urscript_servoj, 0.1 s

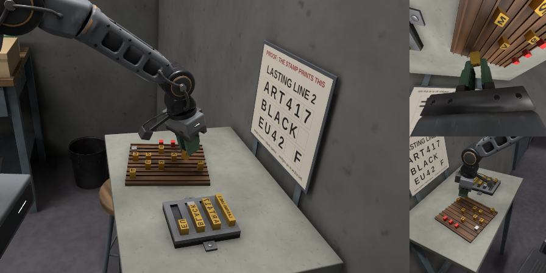R joints -25 33 91 5 40 -18, 558 239 945, 23 16 -96, -63 78 -2, 15. Torso joints 477. Camera 512 -533 1369, 9 89 -45, 99 -6 8
servoj([-0.4298, 0.5765, 1.5883, 0.0794, 0.6989, -0.3092])
rq_move(215)
set_torso([0.477])

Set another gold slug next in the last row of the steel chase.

servoj([-0.3592, 0.5574, 1.6203, 0.1805, 0.7367, -0.6187])
rq_move(255)
